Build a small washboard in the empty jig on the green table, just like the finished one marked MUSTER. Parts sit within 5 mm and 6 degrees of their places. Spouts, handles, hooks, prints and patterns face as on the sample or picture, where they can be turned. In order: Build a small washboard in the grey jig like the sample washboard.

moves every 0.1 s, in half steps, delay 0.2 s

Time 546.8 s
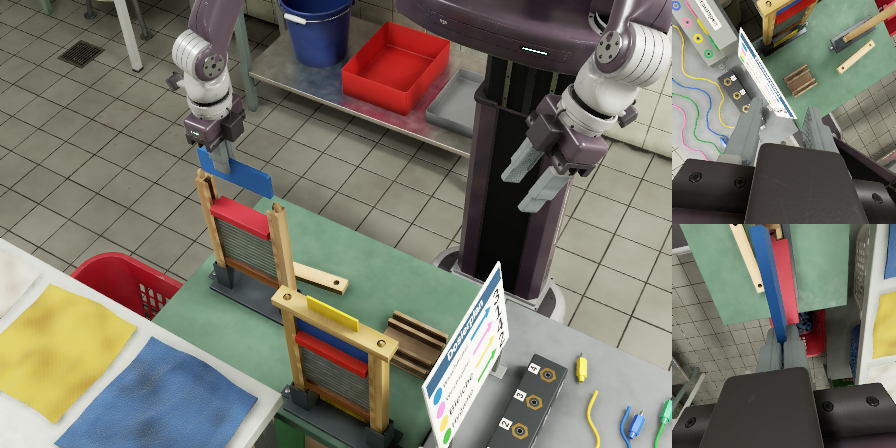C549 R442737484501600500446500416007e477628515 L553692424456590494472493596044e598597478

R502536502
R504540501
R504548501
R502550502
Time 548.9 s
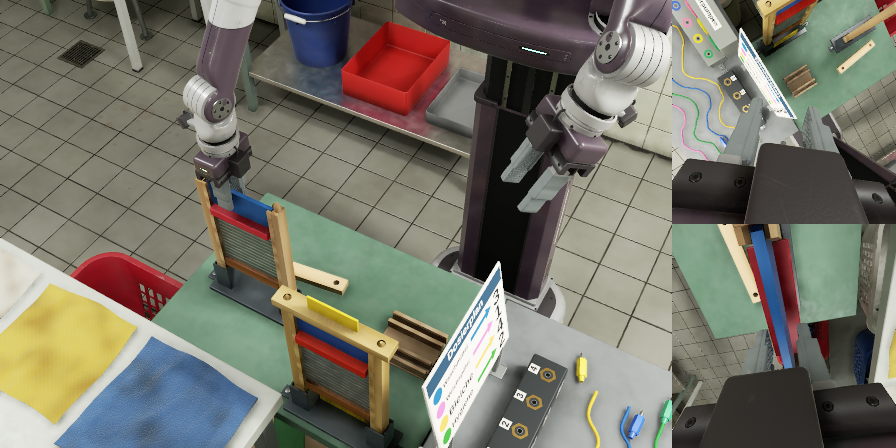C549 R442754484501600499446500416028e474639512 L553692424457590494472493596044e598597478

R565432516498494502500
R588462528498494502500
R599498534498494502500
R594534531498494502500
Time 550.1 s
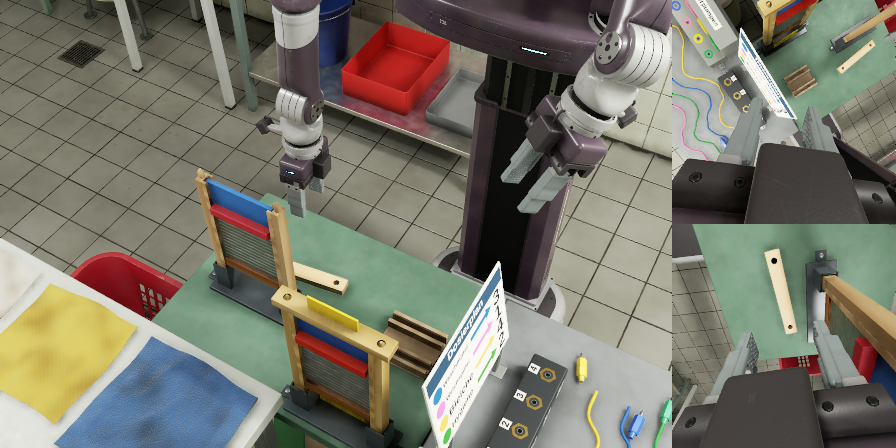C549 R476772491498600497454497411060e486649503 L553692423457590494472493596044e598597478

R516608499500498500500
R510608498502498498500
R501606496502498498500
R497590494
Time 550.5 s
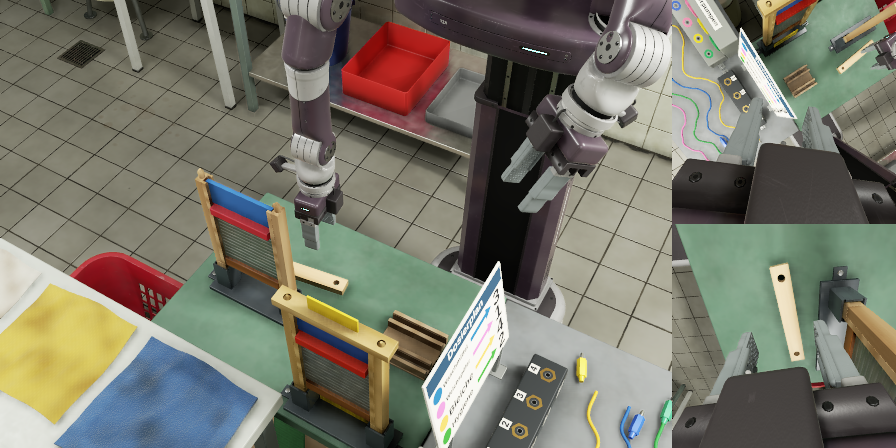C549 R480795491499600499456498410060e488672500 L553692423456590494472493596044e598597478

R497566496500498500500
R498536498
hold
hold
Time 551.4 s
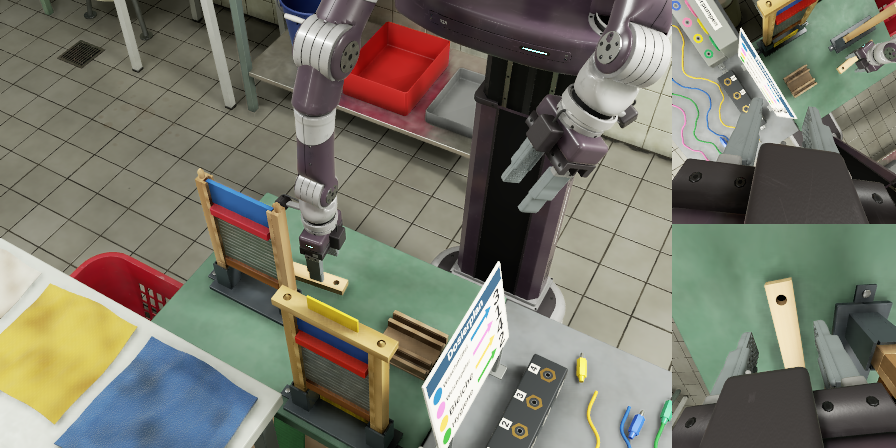C549 R480813490500600500458500409060e489687502 L553692423456590494472493596044e598597478

R496552503498500498500
R498548502
R500540502498500500500
R500530502
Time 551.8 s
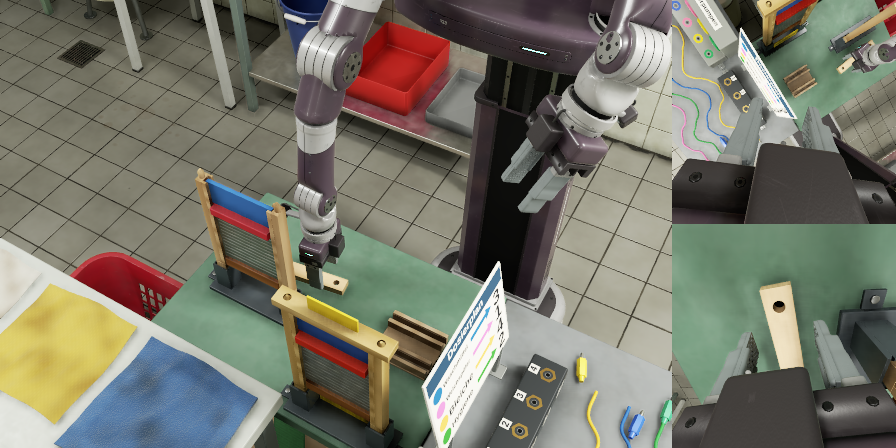C549 R479823489501600499458500409060e491699506 L553692423456590494472493596044e598597478

R502516502
hold
hold
hold
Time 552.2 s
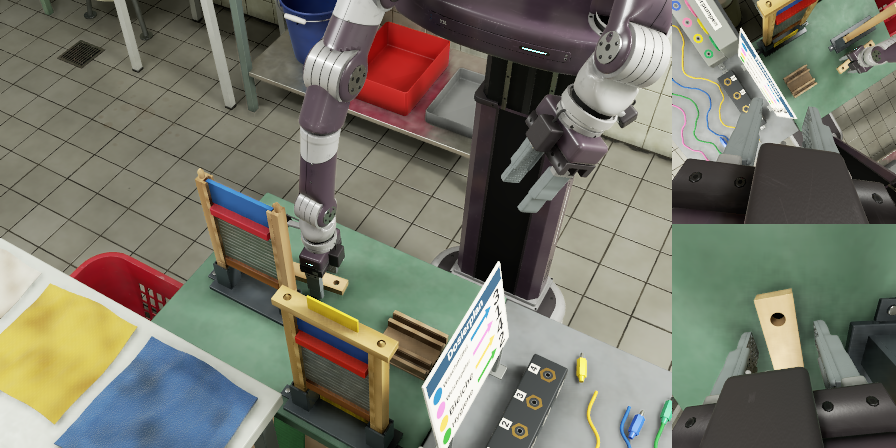C549 R479827490501600499458499409060e492704508 L553692424456590494472493596044e598597478

R500498502500500500460
R500498502500500500460
R500498500500500500460
R500498500500500500470
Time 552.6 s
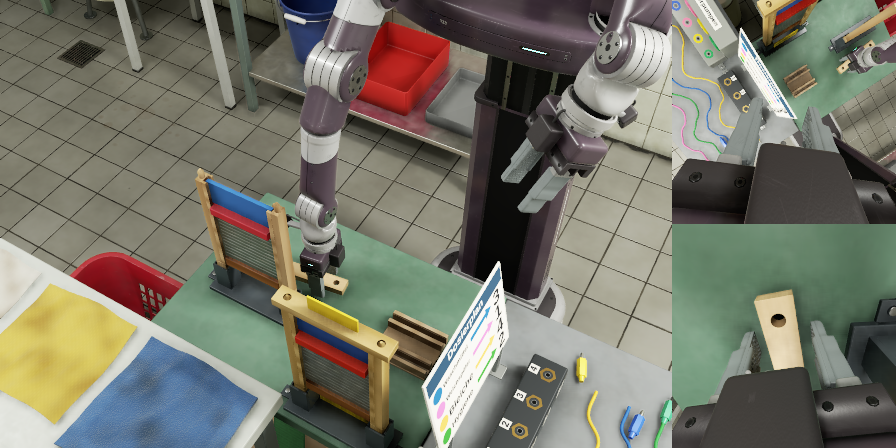C549 R479827490500600499458499409030e492704508 L553692423456590494472493596044e598597478

hold
R500498502
R502484502
R503460504
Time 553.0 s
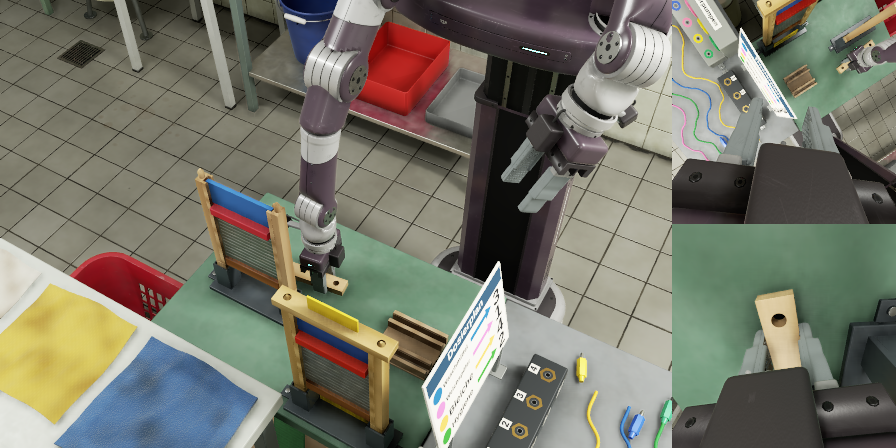C549 R479827489500600499458499409030e492704508 L553692423456590494472493596044e598597478

R503436506500502500500
R505420507502502500500
R507422507502502500500
R507436505502502500500
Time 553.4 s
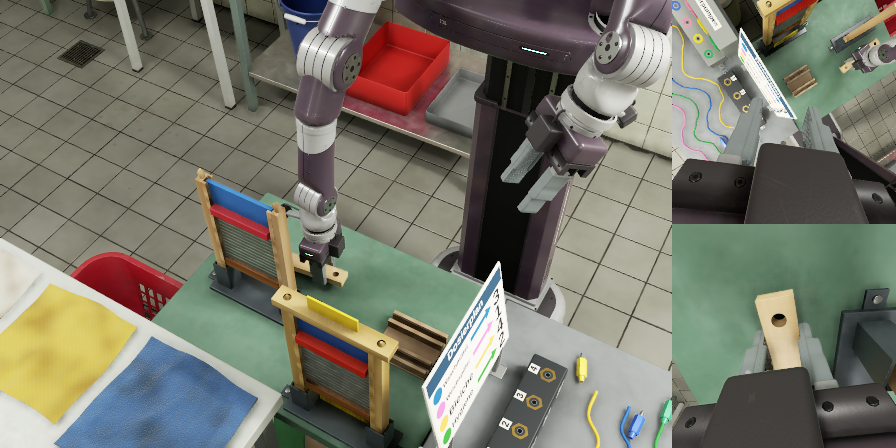C549 R480816490500600498457498410030e489690504 L553692423456590494472493596044e598597478

R505458505502502500500
hold
hold
R500498500
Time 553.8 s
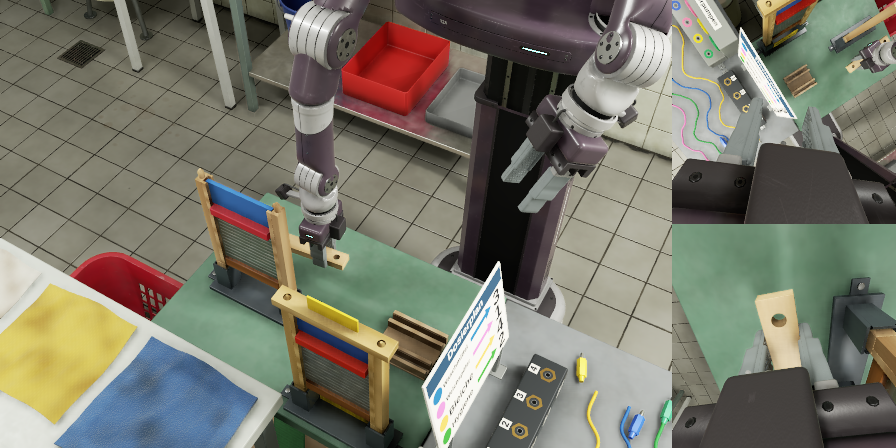C549 R481807491500600499456500410030e488681502 L553692423456590494472493596044e598597478

hold
hold
R502468500498502502500
R503436495496504503500
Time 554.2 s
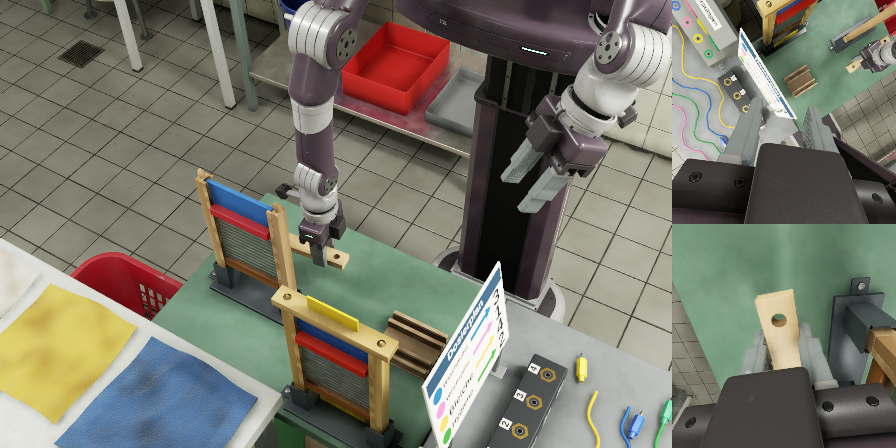C549 R480807491500600500456500410030e488681502 L553692423456590494472493596044e598597478

R505410493496506503500
R503402493e506406501 Le500504498
R501396494498504500500e510404509 Le500506500
R497396494498504500500
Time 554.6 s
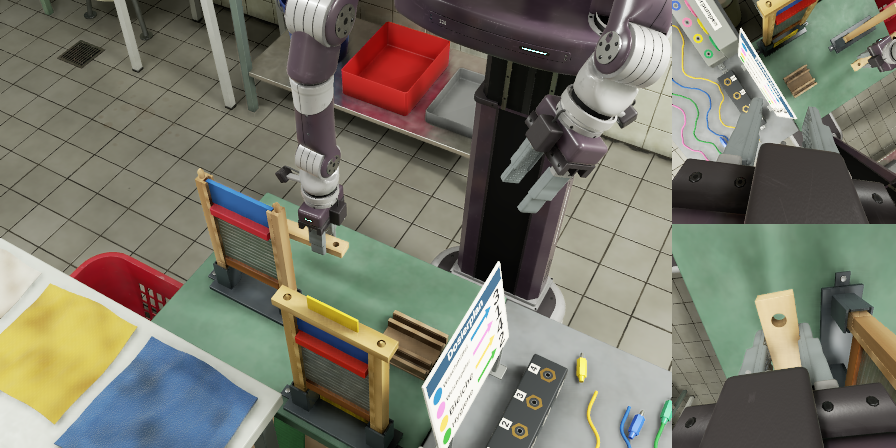C549 R481790489498600497453496412030e489664500 L553692423456590494472493596044e598597478

R491396495498504500500
R485396496500504500500
R483398497500504500500
R479398493
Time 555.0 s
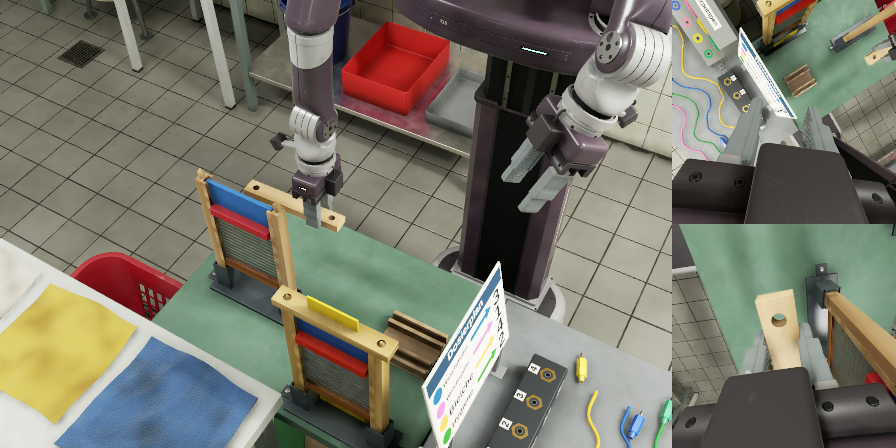C549 R479769487497600495450494413030e490643504 L553692424456590494472493596044e598598479

R474400492502502498500
R468402489504502497500
R460410480505502495500
R450420470505502495500
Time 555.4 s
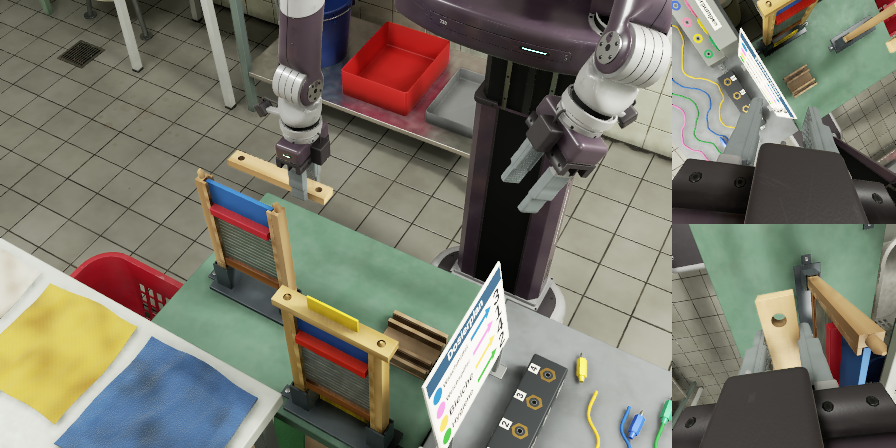C549 R473748485498600496449495414030e491626510 L553692424456590494472493596044e598598479

R438440458504502497500
R435468450504502497500
R451504461
R474530480
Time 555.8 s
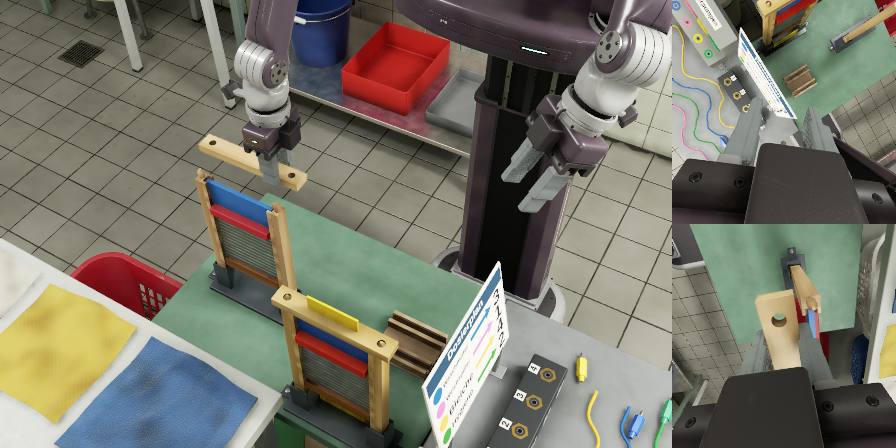C549 R460735476501600500447500415030e489623511 L553692423456590494472493596044e598598479

R491526495500500502500
hold
hold
hold
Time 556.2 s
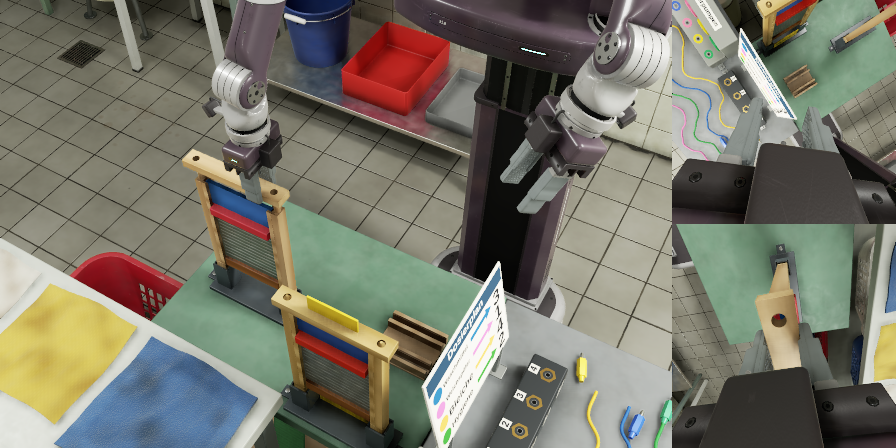C549 R458740474501600500447501415030e486629509 L553692423457590494472493596044e598598479

hold
hold
R502510498
R502522498498500500500
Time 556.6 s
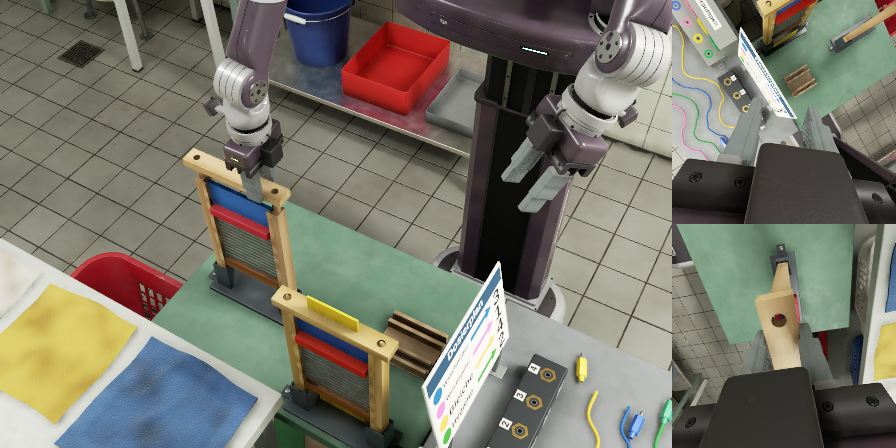C549 R458740474501600500447500415030e486629509 L553692423456590494472493596044e598598479

R502524500
R502520502
R502518502
R503520504
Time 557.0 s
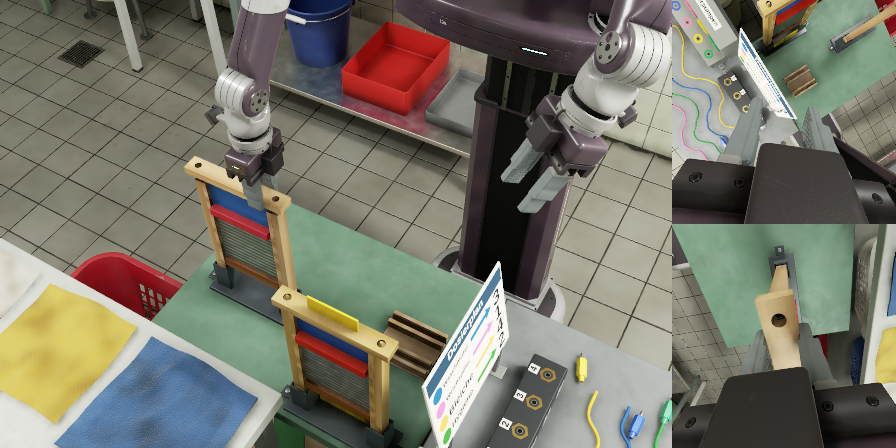C549 R458744473501600499447500415030e486632507 L553692424456590494472493596044e598598479

R503520504500500500500
hold
hold
hold
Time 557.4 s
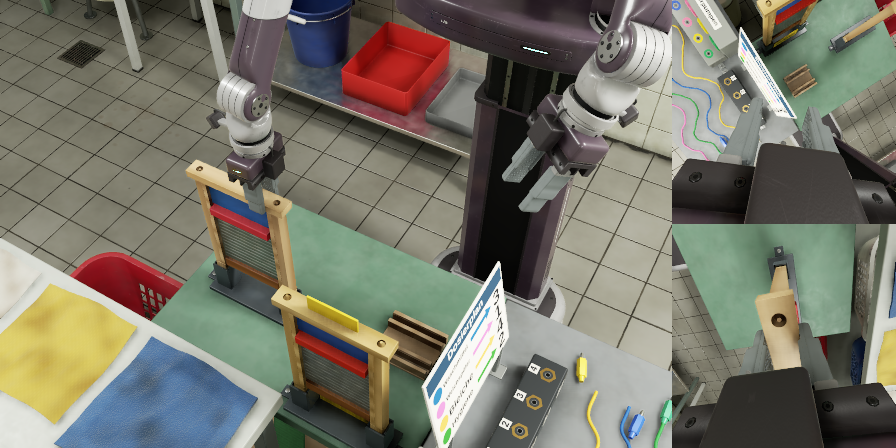C549 R458746473501600498447499415030e485634507 L553692424456590494472493596044e598598479

hold
hold
R503504504500500500517
hold
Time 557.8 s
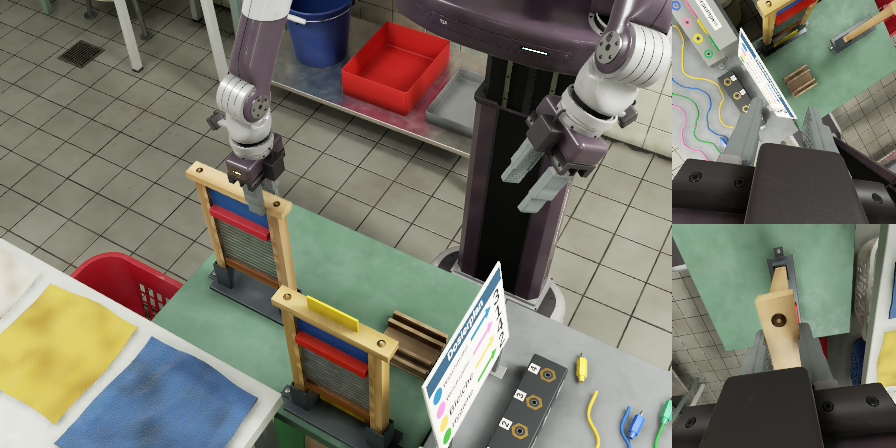C549 R458747473501600498447499415030e485634507 L553692424456590494472493596044e598598479

hold
hold
R503494504
R502480502
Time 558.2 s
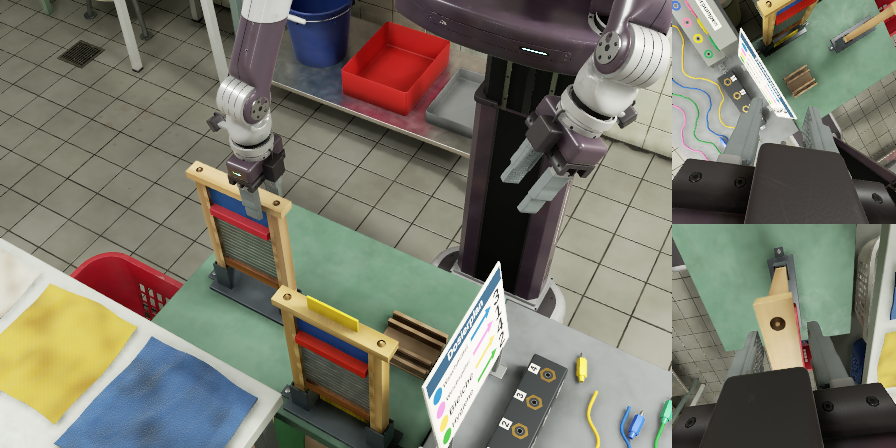C549 R458748473501600499447499415047e485635507 L553692423457590494472493596044e598598479

R502468500
R504466497502500502500
R503474495
R504484497
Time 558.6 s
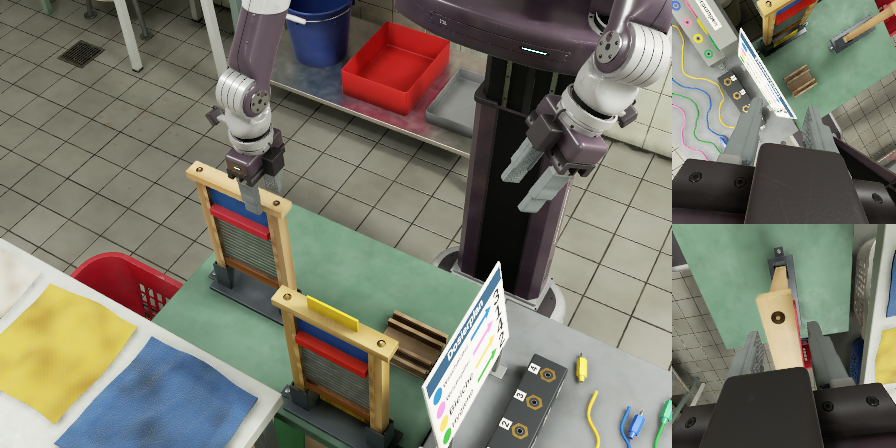C549 R458742473501600499447499415047e486631508 L553692424456590494472493596044e598598479

R502494500
hold
hold
R500498502500500500460
R500498502500500500460
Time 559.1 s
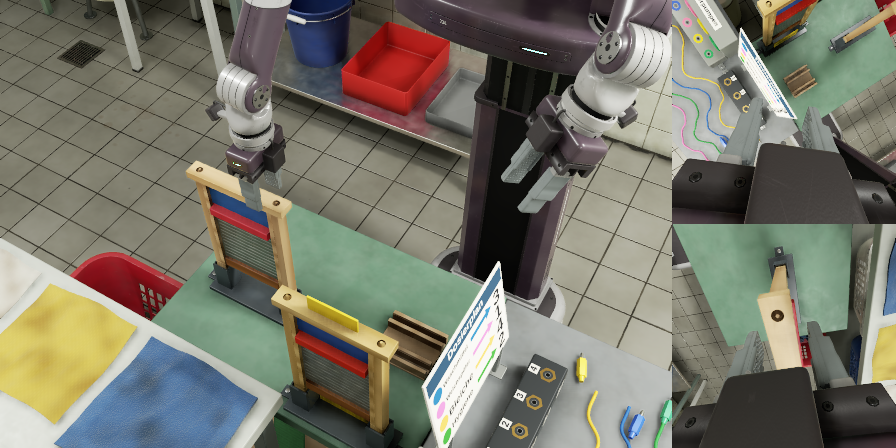C549 R459741472500600500447500415047e487630508 L553692423456590494472493596044e598598479

R500498502500500500465
hold
hold
hold
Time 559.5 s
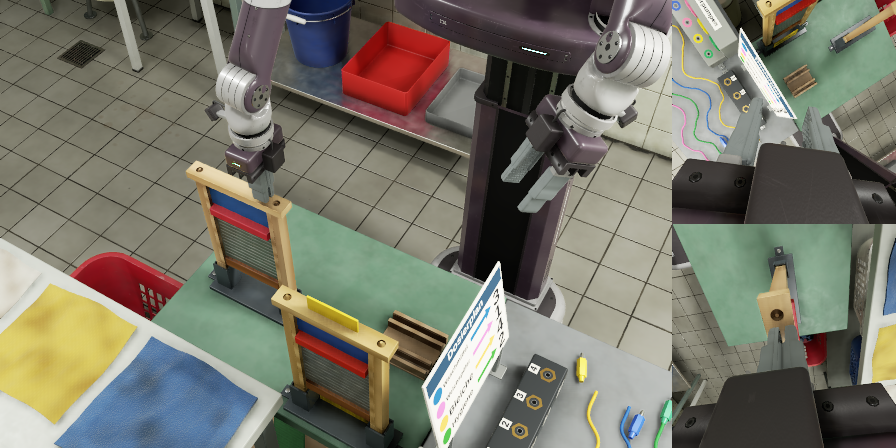C549 R458741472500600500447500415000e487630508 L553692423456590494472493596044e598598479

R502502502
R502512502
R501522504
R501526504
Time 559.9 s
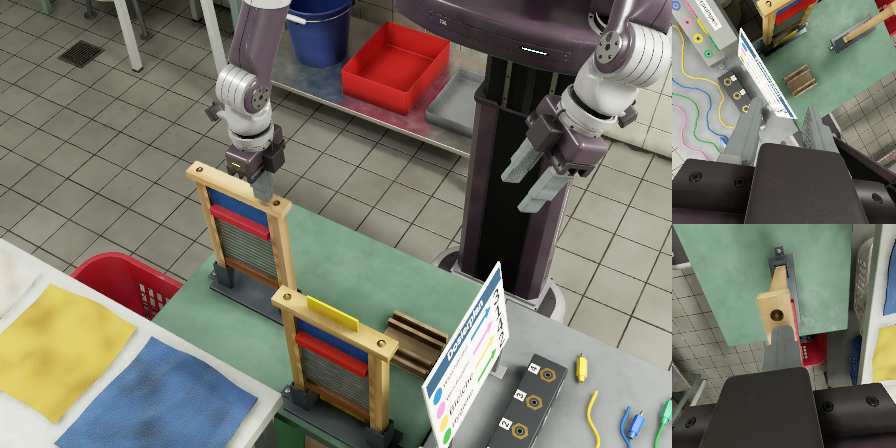C549 R459743472501600500447500415000e487631507 L553692424456590494472493596044e598598479

R502526502
R503530504
R503536506
R501538506
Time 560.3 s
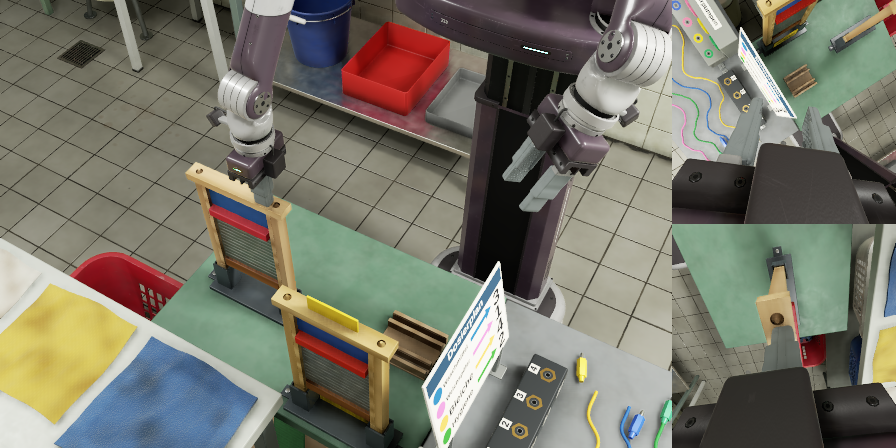C549 R459744472499600499447499415000e486633507 L554692424456590494472493596044e598598478

hold
hold
R501536506
R501526506
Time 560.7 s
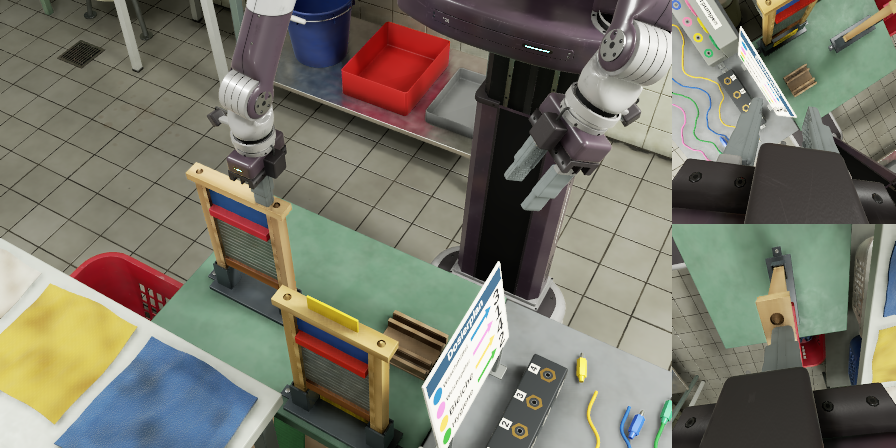C549 R458744472499600499447499415000e486633506 L554692424456590494472493596044e598598478

R501514506
R501498506
R501484504
R500482502
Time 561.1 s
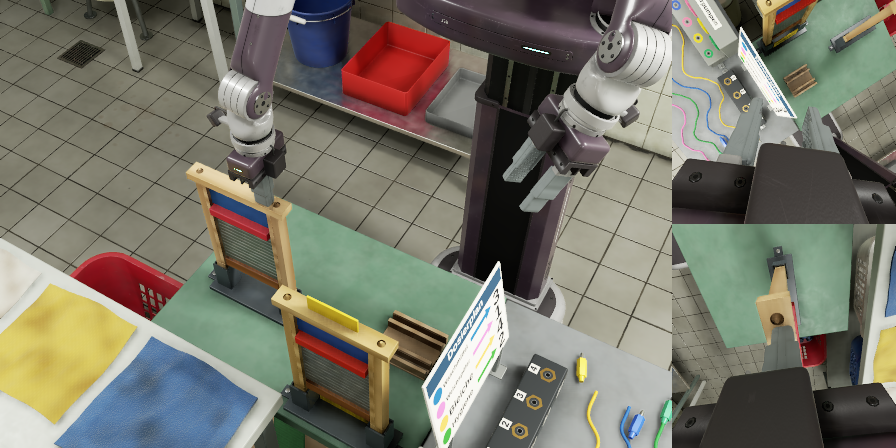C549 R459744472500600500447500415000e486632507 L553692423456590494472493596044e598598479

hold
hold
hold
R514482522500500500540
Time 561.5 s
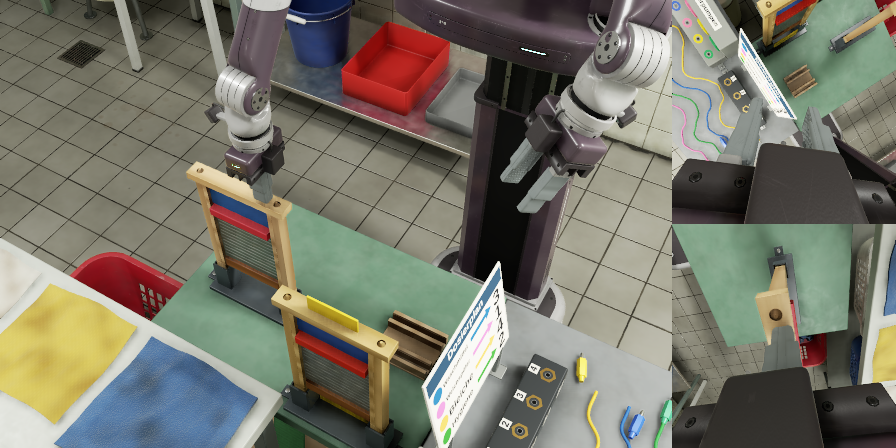C549 R459741473500600500447500415000e487630508 L553692424456590494472493596044e598598479

R527470542500500500540
R541468566500500500540
R550476579500500500540
R547482573500500500540
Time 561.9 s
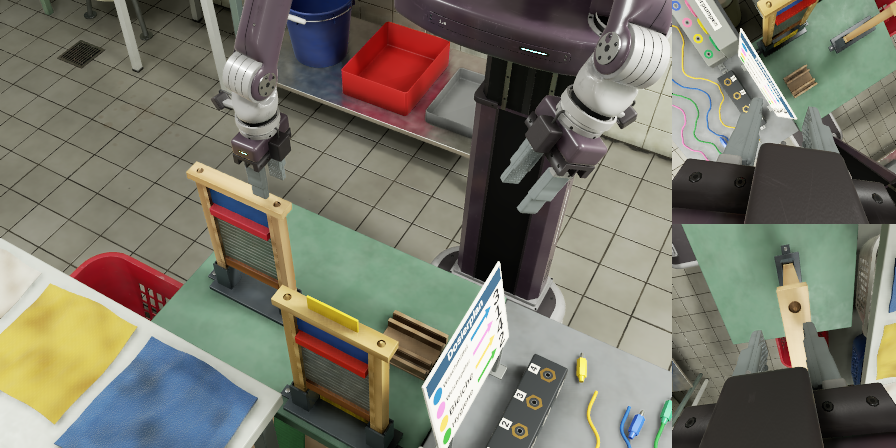C549 R463737480500600499447500415050e489623512 L553692423457590494472493596044e598598479

R537488555500500500515
R521494531
hold
hold
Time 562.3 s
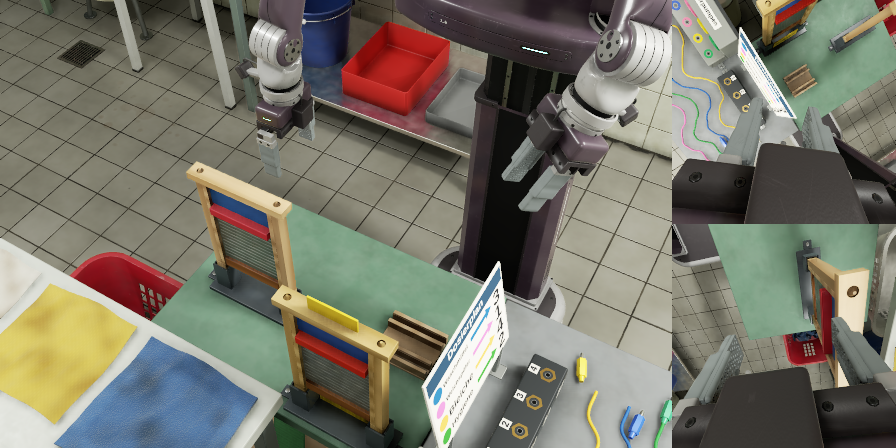C549 R471735492500600499447499415094e492616517 L553692424456590494472493596044e598598479

hold
hold
hold
hold
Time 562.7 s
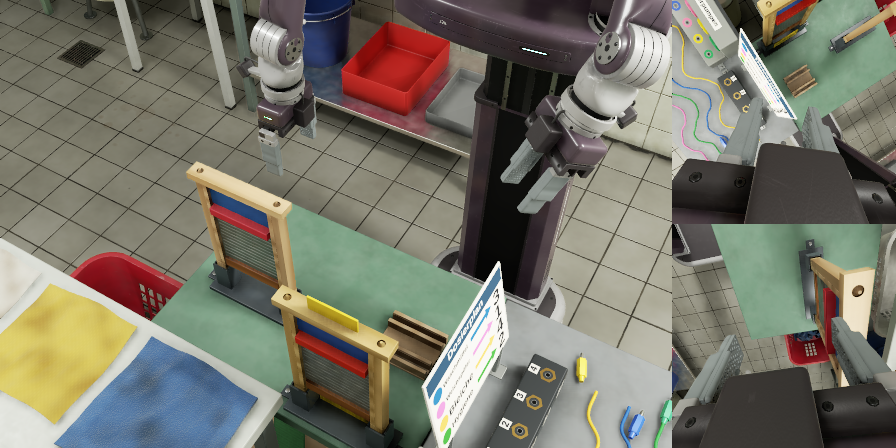C549 R471735492500600499447499415094e492616517 L553692423456590494472493596044e598598479

hold
hold
hold
hold
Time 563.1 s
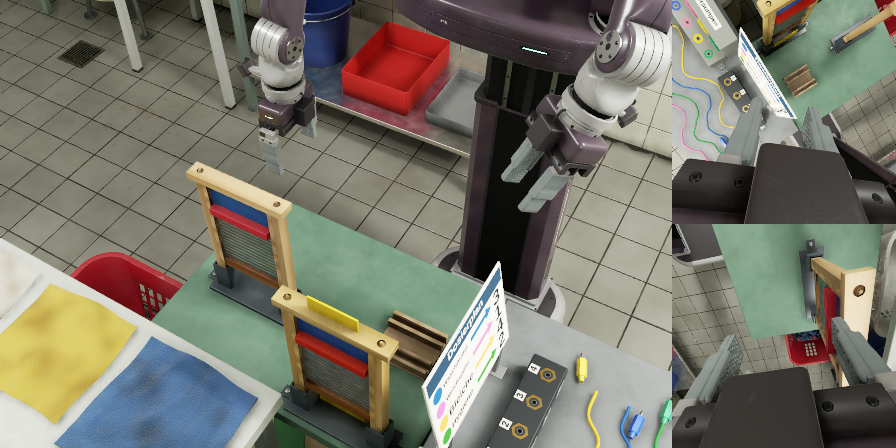C549 R471735492500600499447499415094e492616517 L553692424456590494472493596044e598598479

hold
hold
hold
hold
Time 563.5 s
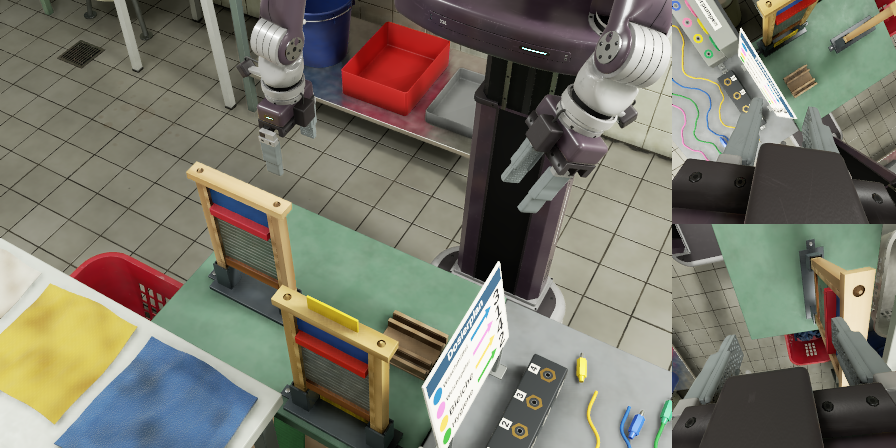C549 R471735492500600499447499415094e492616517 L553692424456590494472493596044e598598479

hold
hold
hold
hold
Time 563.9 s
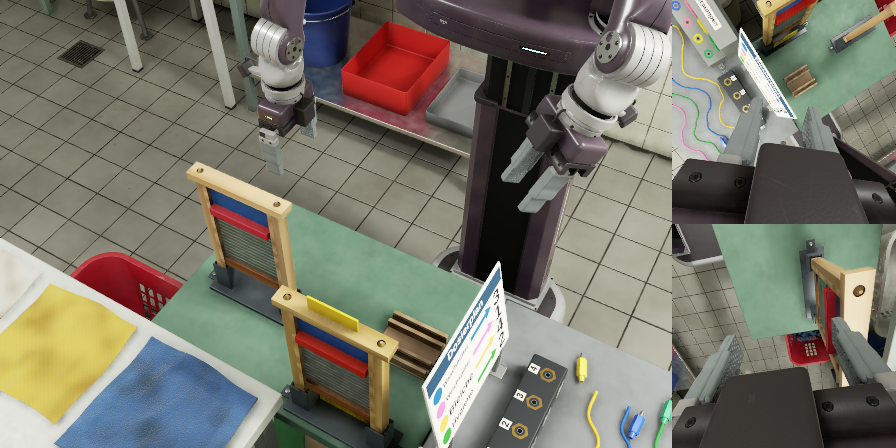C549 R471735492500600499447499415094e492616517 L553692424456590494472493596044e598598479

done
